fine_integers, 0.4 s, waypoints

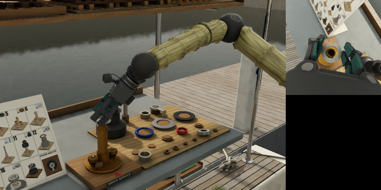R 810 172 222, 57 30 -76, 47 -88 1, 60. Camera 210 1055 684, 42 -84 -34, -89 -45 1
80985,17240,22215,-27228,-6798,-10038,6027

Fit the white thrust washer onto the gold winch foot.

81190,17074,15635,-27060,-6680,-9878,5646
